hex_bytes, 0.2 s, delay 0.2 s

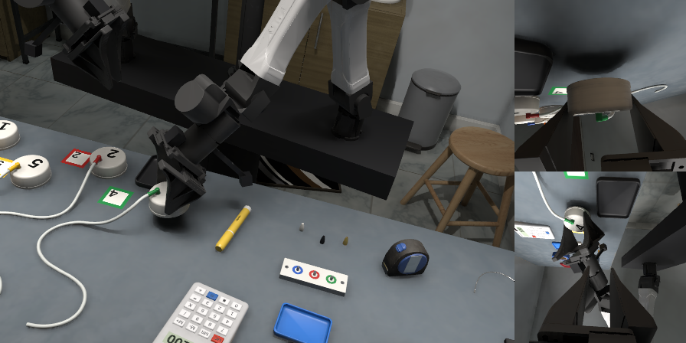R -210 447 769, 69 68 -23, 32 -1 95, 27. L -95 618 658, -67 67 -30, 34 -8 -94, 72. Camera 669, 7 63 77, 99 -12 0

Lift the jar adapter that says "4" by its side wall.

7B478389C80B7B874EA3D7B78057AC9177C39651F1
